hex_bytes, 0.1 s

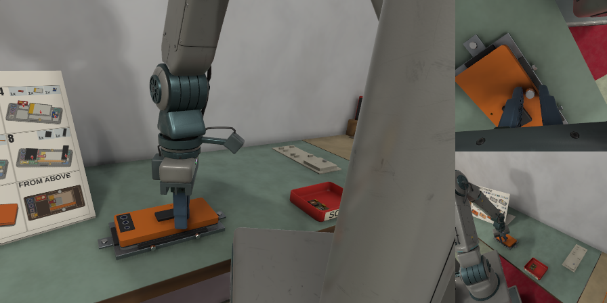R -66 283 430, 1 100 0, 0 0 -100, 20. Base. Camera 325, 2 34 94, 100 -5 0

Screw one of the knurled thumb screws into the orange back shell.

8008008007F780677FC47800800800
